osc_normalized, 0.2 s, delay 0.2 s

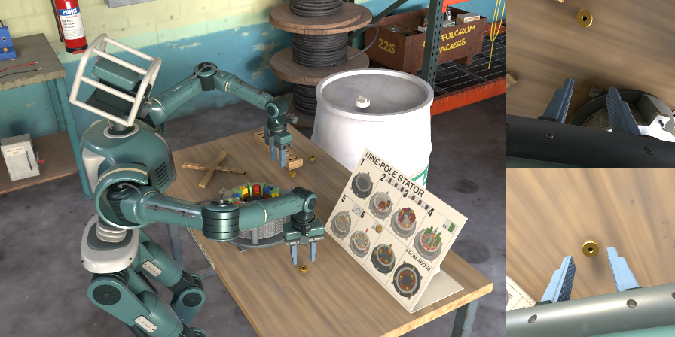R 516 -250 53, 1 -1 -100, -100 -7 -1, 44. L 518 211 113, 0 -2 -100, 42 -91 2, 44. Base. Camera 279 -1450 1130, 7 85 -53, 99 -12 -5

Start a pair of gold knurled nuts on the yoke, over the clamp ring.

[0.000, 0.000, 0.000, 0.000, 0.000, 0.000, 0.21, 0.099, 0.104, -0.129, -0.005, -0.007, 0.177, 0.19, 0.000, 0.000, 0.000]
